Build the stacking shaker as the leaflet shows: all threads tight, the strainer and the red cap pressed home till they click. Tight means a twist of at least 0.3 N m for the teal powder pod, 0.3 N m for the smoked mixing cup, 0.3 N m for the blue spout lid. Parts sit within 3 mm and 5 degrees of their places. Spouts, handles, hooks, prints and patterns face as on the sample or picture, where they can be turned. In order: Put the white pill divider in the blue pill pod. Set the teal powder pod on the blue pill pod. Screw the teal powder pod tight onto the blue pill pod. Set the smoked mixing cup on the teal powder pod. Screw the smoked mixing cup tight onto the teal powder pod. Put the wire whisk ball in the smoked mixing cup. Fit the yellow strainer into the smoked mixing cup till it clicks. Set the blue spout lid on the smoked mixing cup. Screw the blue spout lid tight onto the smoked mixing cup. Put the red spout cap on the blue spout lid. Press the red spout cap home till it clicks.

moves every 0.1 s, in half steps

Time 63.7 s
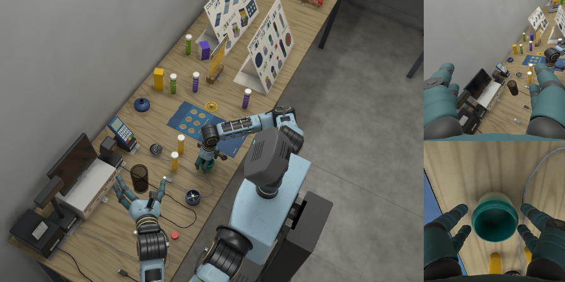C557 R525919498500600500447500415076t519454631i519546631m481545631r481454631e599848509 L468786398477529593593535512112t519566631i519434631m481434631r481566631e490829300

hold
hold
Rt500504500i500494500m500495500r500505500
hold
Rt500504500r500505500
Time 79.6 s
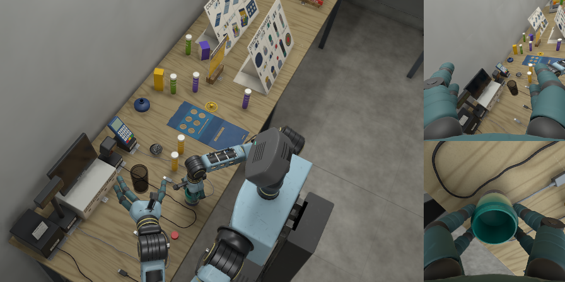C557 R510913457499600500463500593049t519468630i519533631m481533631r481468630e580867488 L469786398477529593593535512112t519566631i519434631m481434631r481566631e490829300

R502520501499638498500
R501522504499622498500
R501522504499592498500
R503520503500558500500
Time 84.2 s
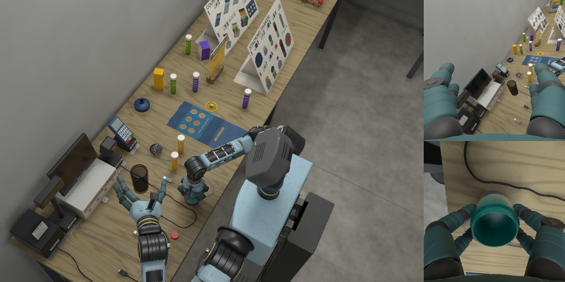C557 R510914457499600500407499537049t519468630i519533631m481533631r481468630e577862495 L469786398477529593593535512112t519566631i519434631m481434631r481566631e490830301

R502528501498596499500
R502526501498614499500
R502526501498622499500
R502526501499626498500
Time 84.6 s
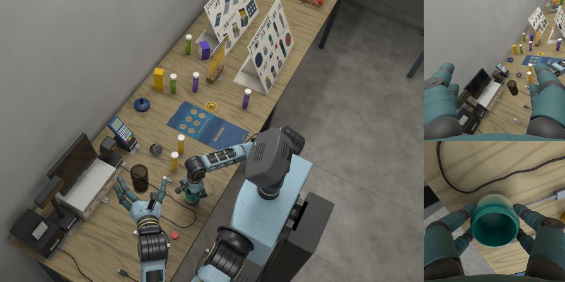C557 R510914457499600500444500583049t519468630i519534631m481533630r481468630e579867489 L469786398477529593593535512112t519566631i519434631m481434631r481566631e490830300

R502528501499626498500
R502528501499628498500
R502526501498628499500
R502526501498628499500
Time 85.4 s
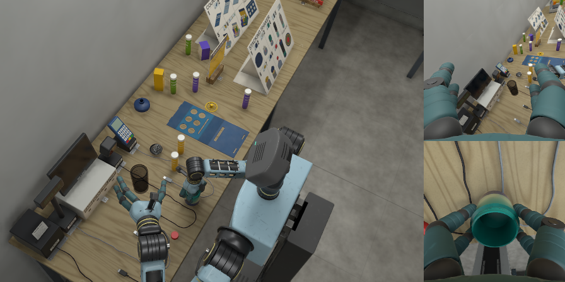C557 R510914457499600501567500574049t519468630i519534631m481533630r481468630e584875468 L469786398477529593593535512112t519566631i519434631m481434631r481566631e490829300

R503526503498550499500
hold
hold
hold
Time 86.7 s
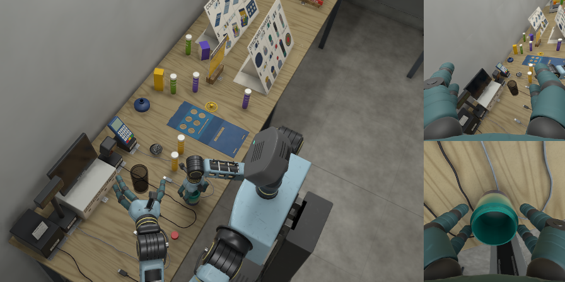C557 R510913457500600500578500563080t519452630i519548631m481547631r481454631e585875464 L468786398477529593593535512112t519566631i519434631m481434631r481566631e490829300

R463402500501458502500t499498500i500503500e426472591
R437390503500424500500t500501500e384440644
R413384507499392498500e354410656
R402386513499374498500e349386631
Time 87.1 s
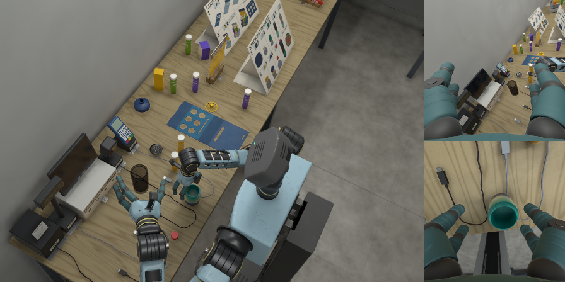C557 R502897457499600501553500585085t519450631i519551631m481550631r481449631e570869480 L468786398477529593593535512112t519566631i519434631m481434631r481566631e490829300

R395394517499364498500e358362610
R394406521499360498500e373342595
R395432533499358498500e395338579
R397458547498360501500e420364547
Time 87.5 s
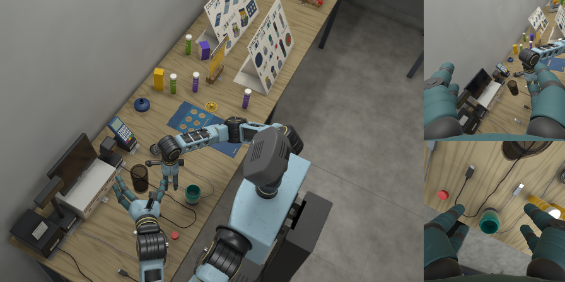C557 R484882459500600501480499598085t519449631i519551631m481550631r481449631e548846496 L468786398477529593593535512112t519566631i519434631m481434631r481566631e490830301

R398484559496358501500e438400517
R398502567496358501500e448430492
R399514569499356502500e447446473
R404518564499358502500e445454459
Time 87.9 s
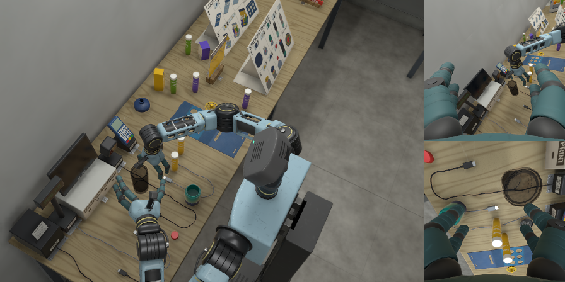C557 R468881469501600500417501556085t519450631i519551631m481550631r481449631e538832497 L468786398477529593593535512112t519566631i519434631m481434631r481566631e490829300

R414524542499366504500e446468446
R430530517499382504500e450480439
R454534490501412504500
R476530473501442504500
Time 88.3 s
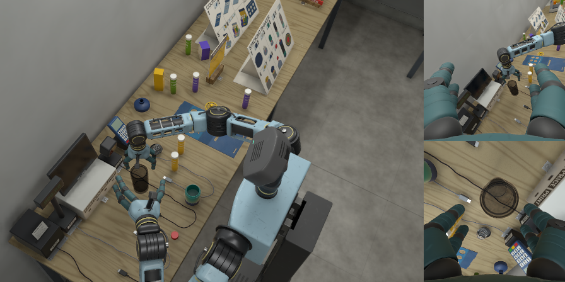C557 R455885473501600499400501492085t519450631i519551631m481550631r481449631e531828488 L468786398477529593593535512112t519566631i519434631m481434631r481566631e490830301

R491522475501470502500
R500510485501486502500
R503504495
hold
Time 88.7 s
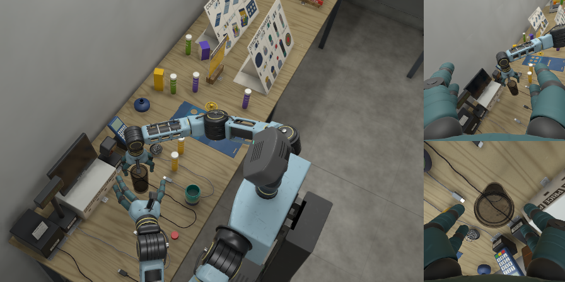C557 R454888470500600500402500478085t519450631i519551631m481550631r481449631e529828486 L468786398477529593593535512112t519566631i519434631m481434631r481566631e490829301

R502500501
hold
hold
R504510499
R504526499
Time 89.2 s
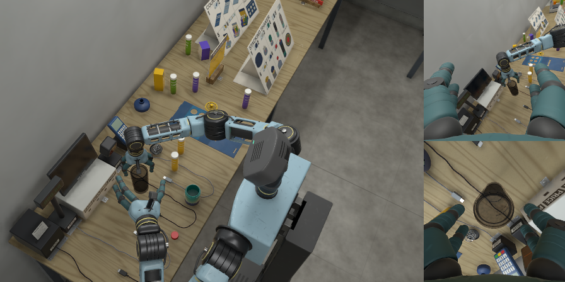C557 R454888470500600500402500478085t519450631i519551631m481550631r481449631e529829485 L468786398477529593593535512112t519566631i519434631m481434631r481566631e490830301

R506542500
R506550500500498500500
R506550500
R504542499
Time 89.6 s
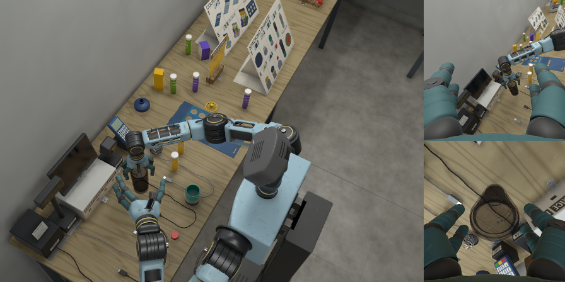C557 R454896470500600500403500478085t519450631i519551631m481550631r481449631e529831483 L468786398477529593593535512112t519566631i519434631m481434631r481566631e490830301

R504528501
hold
hold
hold
hold
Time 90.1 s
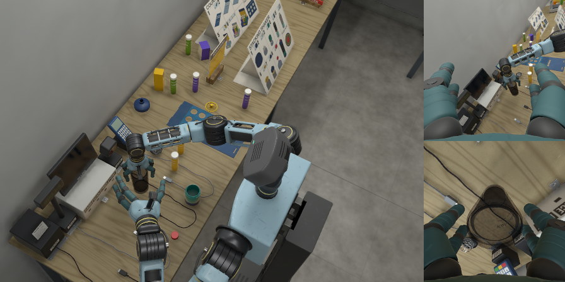C557 R454899470500600500403500477085t519450631i519551631m481550631r481449631e529833482 L468786398477529593593535512112t519566631i519434631m481434631r481566631e490830301

hold
Rt500506500i500495500m500494500r500505500
hold
Rt500506500i500495500m500494500
Rt500506500i500495500m500494500r500505500
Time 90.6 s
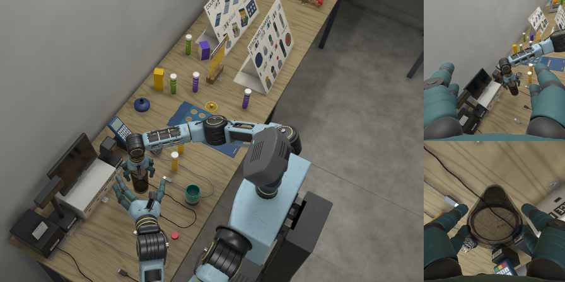C557 R454899470500600500403500477075t519455631i519546631m481545631r481453631e529833482 L468786398477529593593535512112t519566631i519434631m481434631r481566631e490830301

Rt500506500i500495500m500494500r500505500
Rt500506500i500495500m500494500r500505500
Rt500506500i500495500m500495500r500505500
Rt500501500i500495500m500495500r500505500
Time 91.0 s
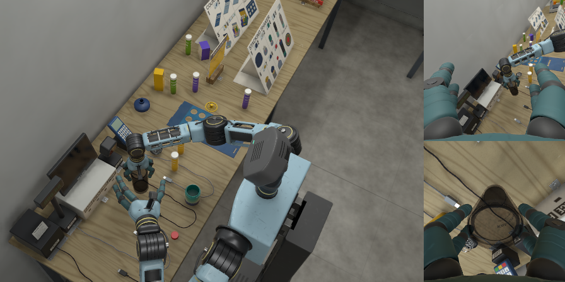C557 R454899470500600500403500477065t519461631i519542631m481540631r481459631e529833482 L468786398477529593593535512112t519566631i519434631m481434631r481566631e490830301

Ri500499500m500500501r500505500
Rr500505500
Ri500501500m500501500r500505500
Ri500498500m500498500r500501500
Rt500515498i500476497m500477496r500520496
Rt500528493i500457488m500458487r500540486
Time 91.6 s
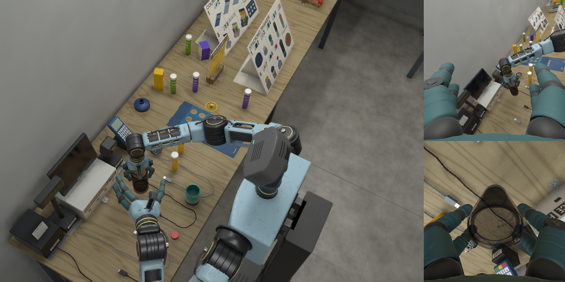C557 R454899470500600500403500477061t519462631i519540631m481537631r481465631e529833482 L468786398477529593593535512112t519566631i519434631m481434631r481566631e490830301

Rt500537488i500446478m500448477r500552475
hold
Ri500447477r500549476
Rt499534489m500449477
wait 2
R502482499
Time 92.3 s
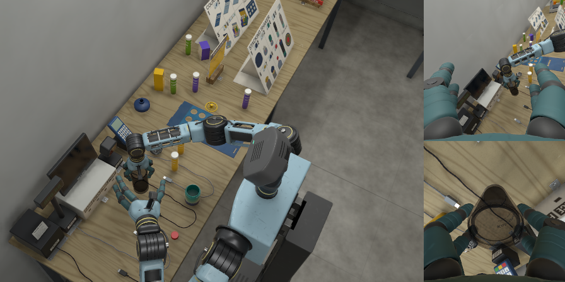C557 R454899470500600500403500477059t520464630i519539631m481537631r481467631e529833482 L468786398477529593593535512112t519566631i519434631m481434631r481566631e490830301

R504466499501498502500
R515444494501480502500
R529432486500458500500
R550426472500422500500
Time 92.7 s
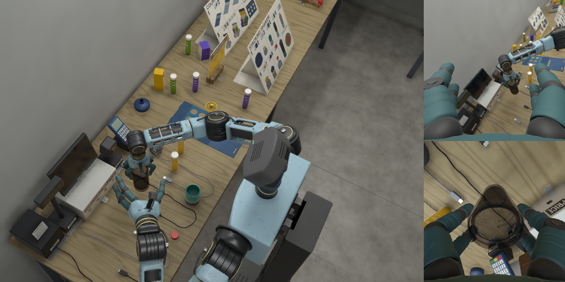C557 R456891468500600500406500465059t520464630i519539631m481537631r481467631e531831486 L468786398477529593593535512112t519566631i519434631m481434631r481566631e490830301

R565424459499390498500e528480557
R580432451499368498500
R585442447499358498500
R587452447499356498500
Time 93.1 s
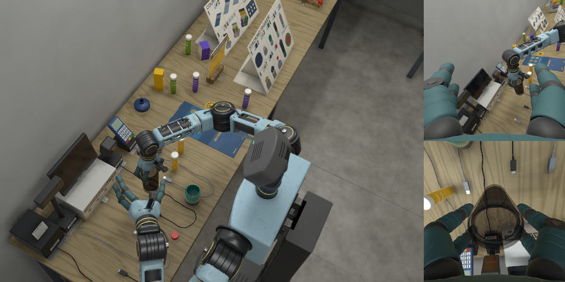C557 R468880461499600500450500413059t520464630i519539631m481537631r481467631e536829495 L468786398477529593593535512112t519566631i519434631m481434631r481566631e490830301

R587460447499354498500
R587464447499354498500
R587466447499354498500
R587466447499354498500e512478522
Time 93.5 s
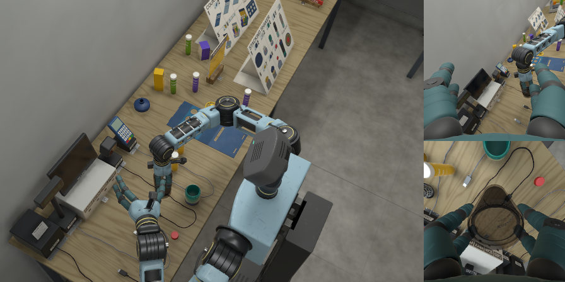C557 R481874452499600500527500404059t520464630i519539631m481537631r481467631e540827501 L468786398477529593593535512112t519566631i519434631m481434631r481566631e490830301

R587468447499354498500
R586470445499354498500
R585476447499356498500
R583484448499358498500
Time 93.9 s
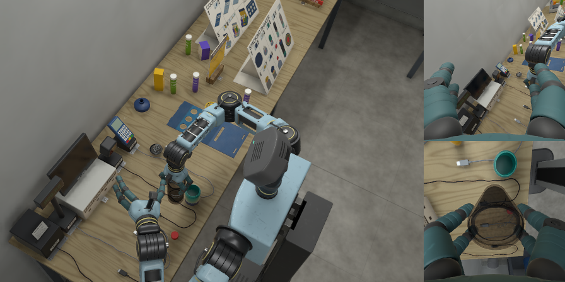C557 R494870444499600500588501452059t520464630i519539631m481537631r481467631e541824504 L468786398477529593593535512112t519566631i519434631m481434631r481566631e490830301

R580492451499364498500
R571500456499380498500
R560504463499402498500
R544504473500430500500
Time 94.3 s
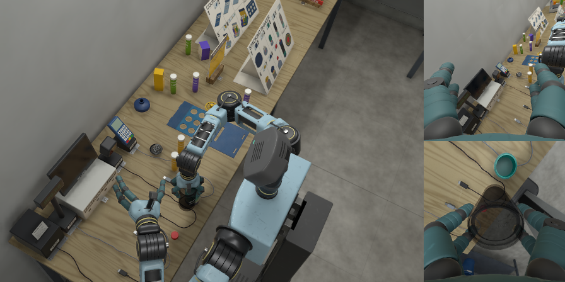C557 R505870437500600500599500515059t520464630i519539631m481537631r481467631e541823504 L468786398477529593593535512112t519566631i519434631m481434631r481566631e490830301

R531504483500452500500
R518502491500474500500
hold
hold
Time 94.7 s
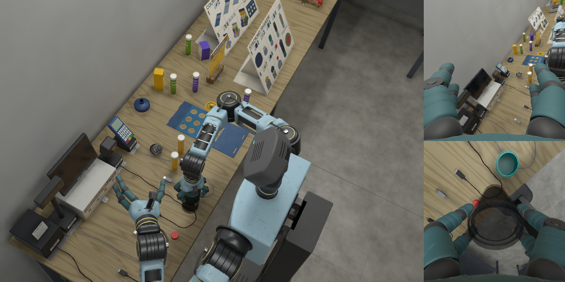C557 R507870435500600500595500530059t520464630i519539631m481537631r481467631e541823503 L468786398477529593593535512112t519566631i519434631m481434631r481566631e490829301

Ri501447477m501449477r501549476
R502498501i501447477m501449477r501549476
Ri501447477m501449477r501549476
Ri501447477m501449477r501549476 B500496500
Ri501447477m501449477r501549476 B500485501
Ri501447477m501449477r501549476 B500472501
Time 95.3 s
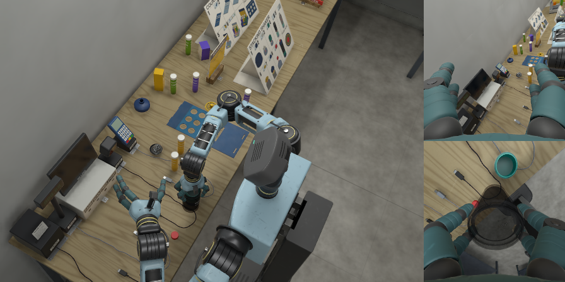C557 R508870437500600501595499530059t520464630i519539631m481537631r481467631e542823505 L469786399477528593593535512112t519566631i519434631m481434631r481566631e491829302

Ri502447477m502449477r502549476 B499466502
Ri502447477m502449477r502549476 B499472501
Ri502447477m502449477r502549476
Ri502447477m502449477r502549476
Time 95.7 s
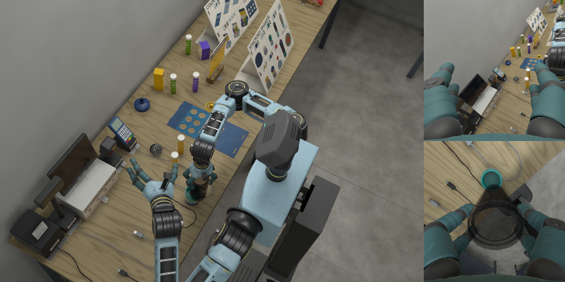C557 R515870449499600499595501530059t520464630i519539631m481537631r481467631e547823515 L477785413476530593593536512112t519566631i519434631m481434631r481566631e497829311

Ri502447477m502449477r502549476
Ri502447477m502449477r502549476
Ri502447477m502449477r502549476
Ri502447477m502449477r502549476
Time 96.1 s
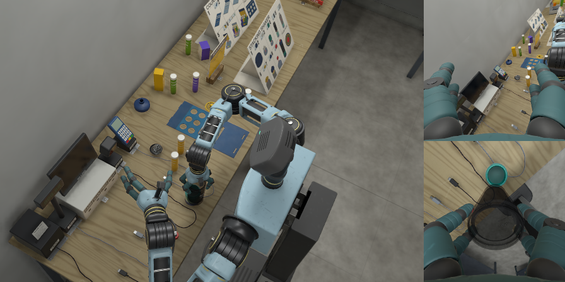C557 R513870444500600501595499531059t520464630i519539631m481537631r481467631e546823514 L473786407477528593593535513112t519566631i519434631m481434631r481566631e497830311

Ri502447477m502449477r502549476
Ri502447477m502449477r502549476
Ri502447477m502449477r502549476
Ri502447477m502449477r502549476
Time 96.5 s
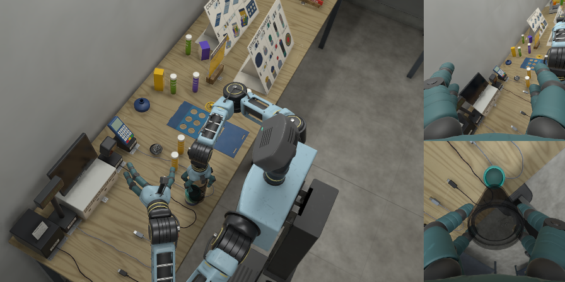C557 R513870446500600500595500531059t520464630i519539631m481537631r481467631e546823514 L474786409477529593593535512112t519566631i519434631m481434631r481566631e497830311

Ri502447477m502449477r502549476
Ri502447477m502449477r502549476
Rt498534490i502447477m502449477r502549476
Ri502447477m502449477r502549476e498492501
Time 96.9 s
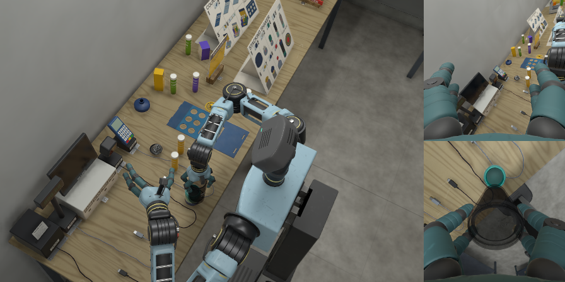C557 R513870446500600500595500531059t519464630i519539631m481537631r481467631e546823514 L474786409477529593593535512112t519566631i519434631m481434631r481566631e497829311

Ri502447477m502449477r502549476e495468504
Ri502447477m502449477r502549476e491440506
Ri502447477m502449477r502549476e489418505
Ri502447477m502449477r502549476e490412503
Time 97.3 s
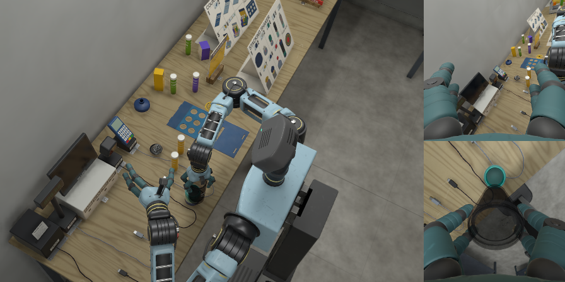C557 R513870445500600500595500531059t519464630i519539631m481537631r481467631e545816515 L474786408477529593593535513112t519566631i519434631m481434631r481566631e497830311

Ri502447477m502449477r502549476e492430500
Ri502447477m502449477r502549476
Ri502447477m502449477r502549476
Ri502447477m502449477r502549476
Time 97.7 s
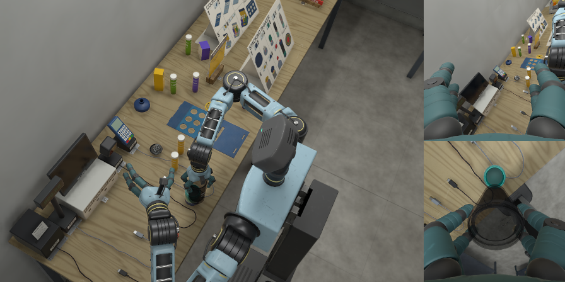C557 R513870446500600500595500531059t519464630i519539631m481537631r481467631e544807515 L474786409477529593593535512112t519566631i519434631m481434631r481566631e497829311

Ri502447477m502449477r502549476
Ri502447477m502449477r502549476
Ri502447477m502449477r502549476
Ri502447477m502449477r502549476 L503498497501500498500t500490500i500510500m500510500r500490500
R503498503i502447477m502449477r502549476 L505498488501502489500t500488500i500512500m500512500r500488500
Ri502447477m502449477r502549476 L506498476502504477500t500489500i500511500m500511500r500489500
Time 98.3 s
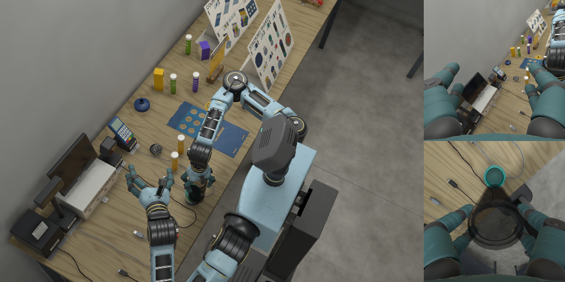C557 R513870446500600500595500531059t519464630i519539631m481537631r481467631e544807515 L474786408478529593594532512096t519556631i519443631m481443631r481557631e497830311

Ri502447477m502449477r502549476 L512496461504508455500t500498501i500503501m500503501r500497501
Ri502447477m502449477r502549476 L518494445507510434500t500486501i500521501m500521501r500479501
R504500501i502447477m502449477r502549476 L524492427509514411500t500498500i500503500m500503500r500497500
Ri502447477m502449477r502549476 L527492416511516395500t500485500i500524500m500524500r500476500
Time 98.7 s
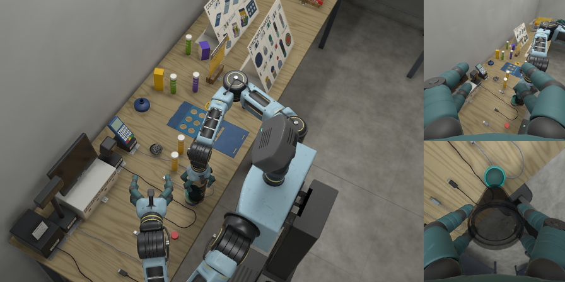C557 R513870446500600500595500531059t519464630i519539631m481537631r481467631e545807515 L477785399494530595600496507077t519548632i519454633m481454633r481546633e497834313

Ri502447477m502449477r502549476 L530494411510518385500t500504498i500494498m500494498r500506498
Ri502447477m502449477r502549476 L527496418509518381500
Ri502447477m502449477r502549476 L524502429507520380500t500508499e529534500
Ri502447477m502449477r502549476 L518510445504520379500t500503500i500494499m500494499r500506499e535534499
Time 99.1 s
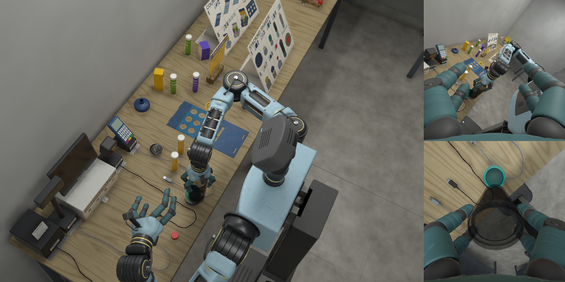C557 R513870446500600500595500531059t519464630i519539631m481537631r481467631e545807515 L481785386521519596577436496084t519551631i519451631m481451631r481549631e500840314

Ri502447477m502449477r502549476 L512518461502518379500e541536497
Ri502447477m502449477r502549476 L506526476500518378500e545538498
Ri502447477m502449477r502549476 L500534492496518379500e551536497
R502498501i502447477m502449477r502549476 L493542506494518379500e553532496
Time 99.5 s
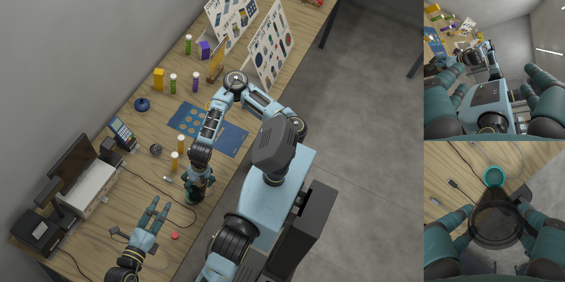C557 R513870446500600500595500531059t519464630i519539631m481537631r481467631e545807515 L482789382537499593519402491086t519551631i519449631m481449631r481551631e508847314

Ri502447477m502449477r502549476 L488550518492518380500e556526493
Ri502447477m502449477r502549476 L486558526491518382500
Ri502447477m502449477r502549476 L484566531489520383500
Ri502447477m502449477r502549476 L481576536489520383500
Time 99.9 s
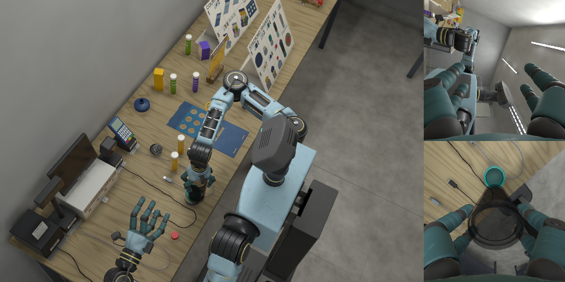C557 R513870446500600500595500531059t519464630i519539631m481537631r481467631e545807515 L479798385539477589454411497086t519551631i519449631m481449631r481551631e517851313

Ri502447477m502449477r502549476 L478586541488520381500
Ri502447477m502449477r502549476 L475594544486520381500
Ri502447477m502449477r502549476 L473602547486522381500e535492484
Ri502447477m502449477r502549476 L472612549485524382500
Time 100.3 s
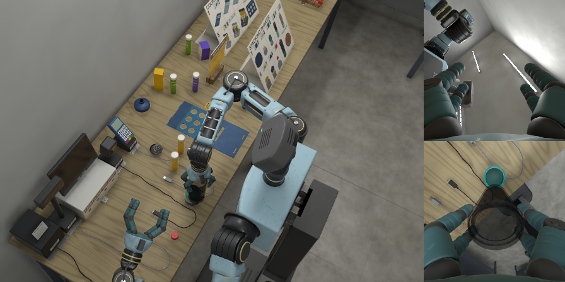C557 R513870446500600500595500531059t519464630i519539631m481537631r481467631e545807515 L474813392528460587409459510086t519551631i519449631m481449631r481551631e525852312

Ri502447476m502449476r502549476 L470620552485524382500
Ri502447476m502449476r502549476 L473626553485524382500
Ri502447477m502449477r502549476 L479630553485522384500
Ri502447477m503449477r502549476 L485634552485522384500
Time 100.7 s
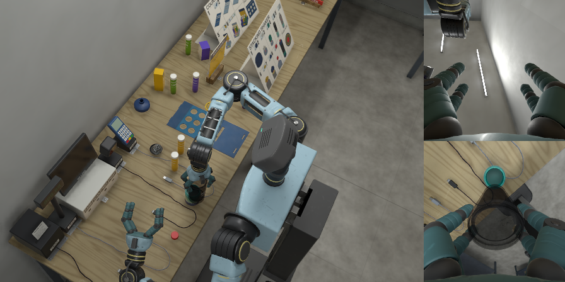C557 R513870446500600500595500531059t519464630i519539631m481537631r481467631e545807515 L469833401511453587406523524086t519551631i519449631m481449631r481551631e527851310

Ri502447477m503449477r502549476 L491640552485522384500
Ri503447477m503449477r502549476 L497644551485522382500
Ri503447477m503449477r502549476 L505648550486522381500
Ri503447476m503449476r502549476 L511650549486520381500
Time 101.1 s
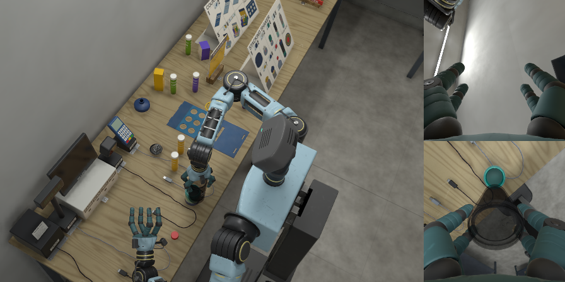C557 R513870446500600500595500531059t519464630i519539631m481537631r481467631e545807515 L468856409492458590444577531086t519551631i519449631m481449631r481551631e526852311

Ri503447476m503449476r502549476 L522650550486520381500
Ri503447477m503449477r503549476 L533646551486518381500
Ri503447477m503449477r503549476 L545638552486518381500
Ri503447476m503449476r503549476 L558630555486516381500
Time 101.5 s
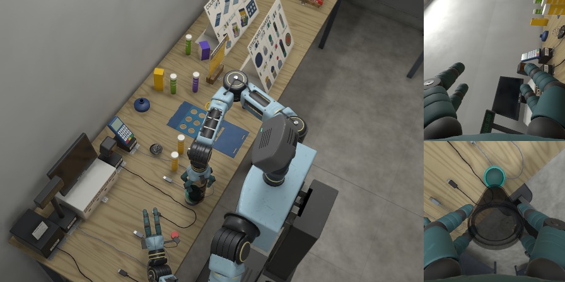C557 R513870446500600500595500531059t519464630i519539631m481537631r481467631e545807515 L472880417479473594506596529086t519551631i519449631m481449631r481551631e526855314

Ri503447476m503449476r503549476 L572620557485514382500
Ri503447476m503449476r503549476 L587610561485510382500
Ri503447477m503449477r503549476 L600600564485508382500
Ri503448477m503449477r503549476 L613592567482508381500
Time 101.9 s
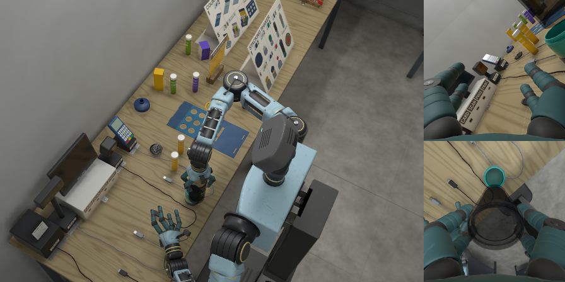C557 R513870446500600500595500531059t519464630i519539631m481537631r481467631e545807515 L485898427474496596566573520086t519551631i519449631m481449631r481551631e527857316

Ri503447476m503449476r503549476 L622584568483508382500
Ri503447476m503449476r503549476 L622576566482506387500
Ri503447476m503449476r503549476 L614566560485506398500
Ri503448477m503449477r503549476 L594554549487504414500
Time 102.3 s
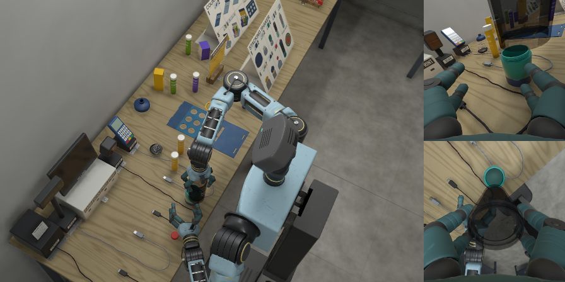C557 R513870446500600500595500531059t519464630i519539631m481537631r481467631e545807515 L504911437482519597596523514086t519551631i519449631m481449631r481551631e527860320

Ri503448477m503449477r503549476 L570540535490504439500
Ri503447476m503449476r503549476 L544526523493502460500
Ri503447476m503449476r503549476
Ri503447476m503449476r503549476
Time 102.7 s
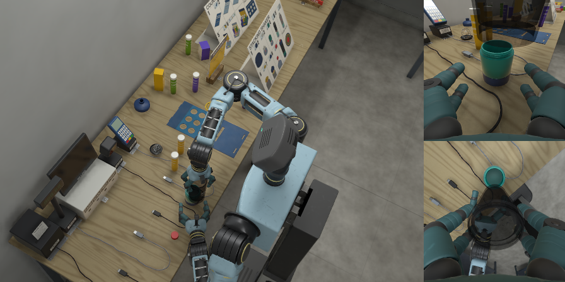C557 R513870446500600500595500531059t519464630i519539631m481537631r481467631e545807515 L511916441488526596599500512086t519551631i519449631m481449631r481551631e526863323

Ri503448476m503449476r503549476 L504500501499502498500
Ri503448476m503449476r503549476
Ri503448477m503449477r503549476
Ri503448477m503449477r503549476
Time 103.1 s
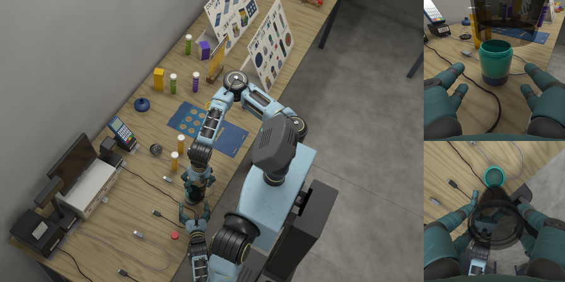C557 R513870446500600500595500531059t519464630i519539631m481537631r481467631e545807515 L512916441489526596599500512086t519551631i519449631m481449631r481551631e525863323

R501500504500494500500i503448477m503449477r503549476
R499502511500486500500i503448477m503449477r503549476
R494504524500468500500i503448476m503449476r503549476
R490506538500452500500i503448476m503449476r503549476
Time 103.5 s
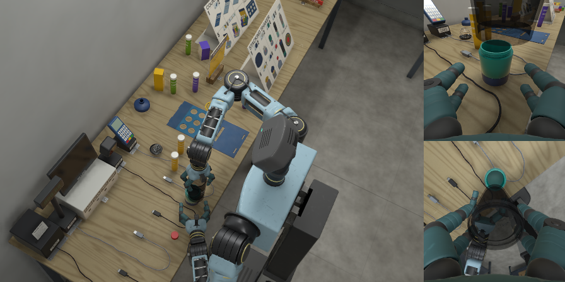C557 R513871448500600500592500540059t519464630i519539631m481537631r481467631e545807516 L512916441489526596599500512086t519551631i519449631m481449631r481551631e525862323

R486512549500438500500i503448477m503449477r503549476
R487516551500434500500i503448477m503449477r503549476
R489524542500446500500i503448476m503449476r503549476
R493530529500464500500i503448476m503449476r503549476
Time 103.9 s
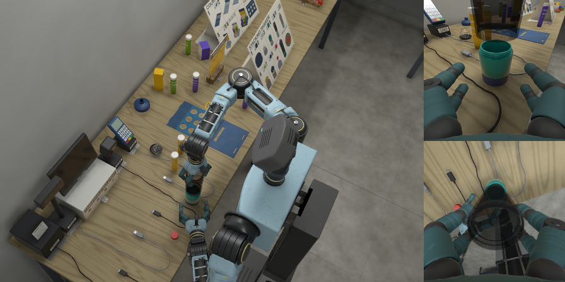C557 R510874456501600500574500567059t519464630i519539631m481537631r481467631e550808520 L512916441489526596599500512086t519551631i519449631m481449631r481551631e525862323

R497534513501480502500i503448476m503449476r503549476
R501534504i503448476m503449476r503549476e503508503
R502526501i503448476m503449476r503549476
Ri503448476m503449476r503549476
